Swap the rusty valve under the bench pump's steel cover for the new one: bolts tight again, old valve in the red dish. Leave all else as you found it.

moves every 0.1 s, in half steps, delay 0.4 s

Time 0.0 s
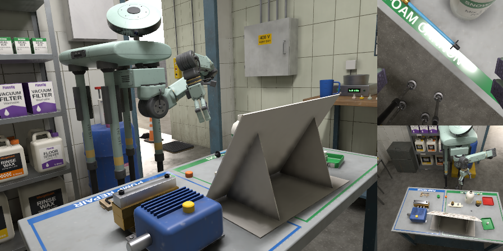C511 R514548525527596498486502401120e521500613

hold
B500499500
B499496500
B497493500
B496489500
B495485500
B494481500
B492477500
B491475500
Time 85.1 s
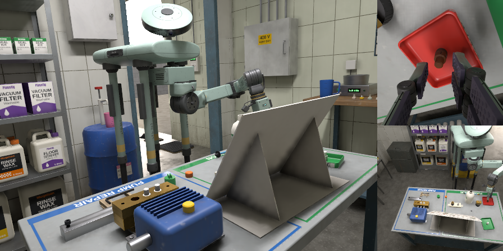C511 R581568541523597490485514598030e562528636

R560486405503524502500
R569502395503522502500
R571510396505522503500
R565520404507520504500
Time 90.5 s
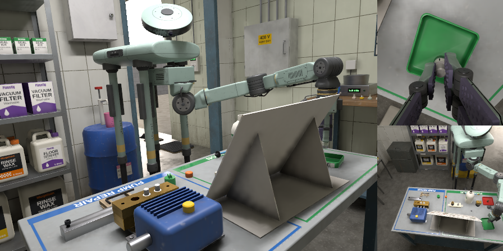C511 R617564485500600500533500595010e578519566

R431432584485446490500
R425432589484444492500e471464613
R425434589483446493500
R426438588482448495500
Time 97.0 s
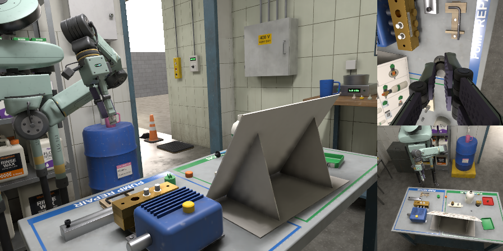C511 R440523439529594483440531574010e419496534

hold
hold
hold
R509510487501500503500
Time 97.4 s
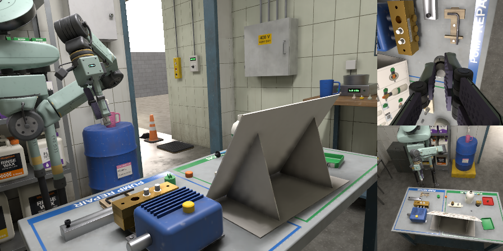C511 R437523438529594483440531574010e416496532

R520524470502500504500
R537544443504500508500
R550556420505500511500
R559568407505500511500
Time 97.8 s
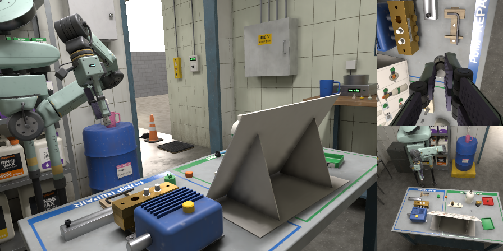C511 R437523438529594483440531574010e416496533

R564572403505500511500
R561570406505500513500
R559566410509500516500
R551562418514500519500
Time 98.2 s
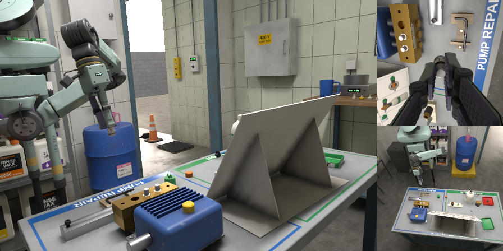C511 R443530428523596486438525574010e422497522

R543560430515500520500
R532556449510500517500
R520548470506500509500
R509534487502500504500
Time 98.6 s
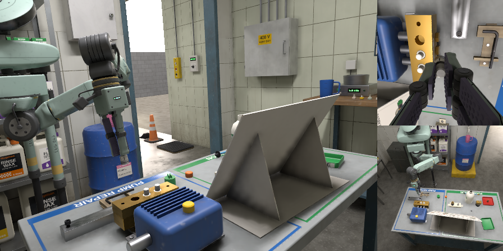C511 R454543411514599491436516575010e430503500

R502522497
R500510500
hold
hold
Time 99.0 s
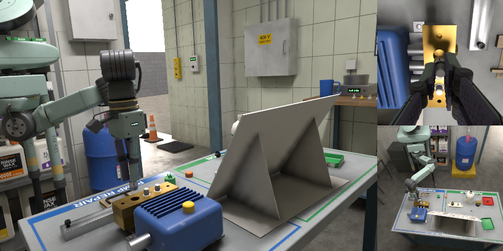C511 R463556398501600500435500576010e433510482

R500502500
R499504502
R499510502
R499514502
R500518500
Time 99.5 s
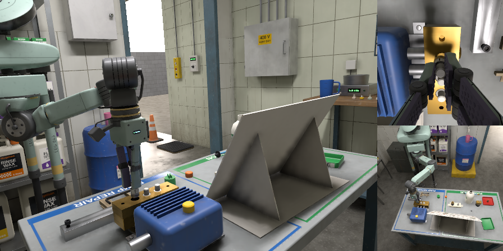C511 R463559397500600501435500576010e433511481

R500520500
R500522500
R500522500
R500516500
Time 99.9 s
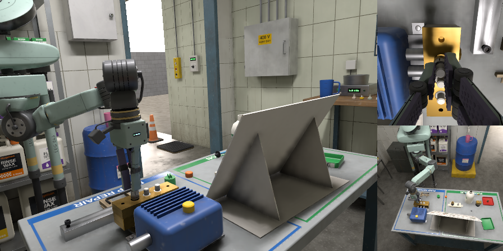C511 R463561397500600500435500576010e434512482

R500512500
hold
hold
R500500500500500500516
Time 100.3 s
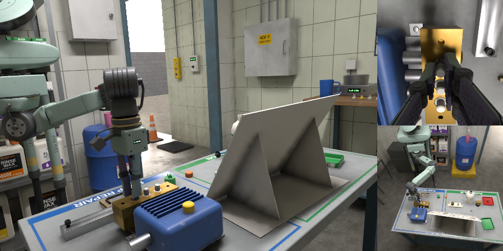C511 R463565397500600501435500576010e434514482

hold
hold
hold
hold
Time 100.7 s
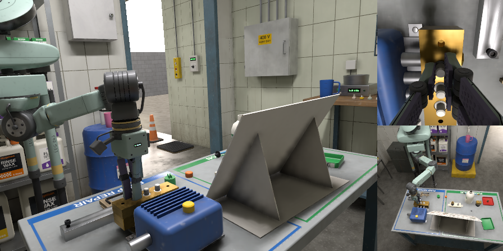C511 R463567397500600500435500576010e434515483

hold
hold
R497490501
R492478502
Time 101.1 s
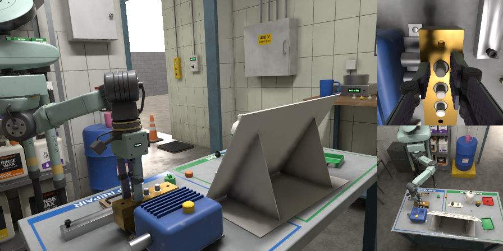C511 R463567397500600500435500576026e434515483

R469468503
R441472506500500500528
R411492510
R396518514
R404550512
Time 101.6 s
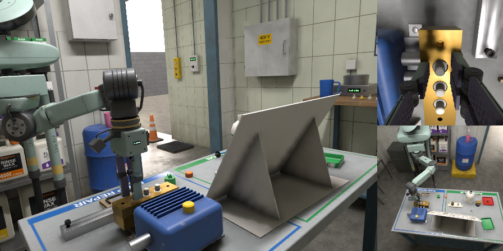C511 R462565397500600500435500576026e434514483

R428566509
R463560504
R484544502
R497522501
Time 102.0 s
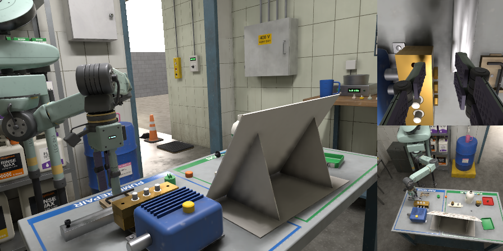C511 R446563399501600500435501576040e434511488

R500508500499500502500
R500500500
hold
R500502500
